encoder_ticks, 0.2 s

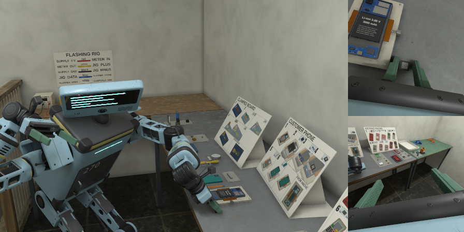R joints 57 86 49 138 -91 88 22, 377 -378 1171, 95 7 -30, 17 -92 35, 110. L joints 127 -6 -96 49 -122 93 101, 707 49 817, 43 45 -79, 72 -70 -1, 31. Torso joints 264. Base. Camera 1224 -974 1540, -55 79 -29, 83 56 -3
2696,3022,2607,3618,1013,3047,2296,110,3489,1982,951,2605,654,3108,3193,31,264,0,0,2048

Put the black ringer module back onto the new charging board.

2696,3022,2606,3618,1013,3046,2295,110,3485,1984,949,2607,653,3103,3191,31,264,0,0,2048
